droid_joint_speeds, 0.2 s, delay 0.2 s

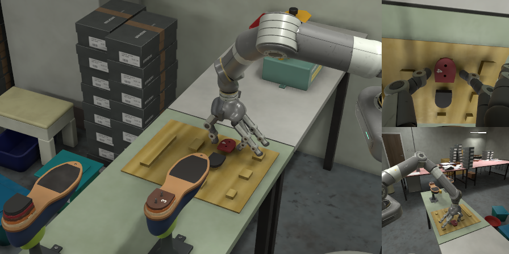R joints -11 68 -49 104 56 56 114, 516 -236 33, -3 2 -100, -90 44 3, 66, tips 0 -46 176, 30 124 157, 0 44 178, -30 124 157. Torso joints 856. Base. Camera 652 1450 1273, -1 -82 -57, -100 0 2

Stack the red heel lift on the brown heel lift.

[0.00, 0.00, 0.00, 0.00, 0.00, 0.00, 0.00, 0.61, 0.000, 0.027, 0.000, 0.000, 0.000, 0.000, 0.000, -0.027, 0.000, 0.000, 0.000, 0.000, 0.000, 0.000, 0.000, 0.00]
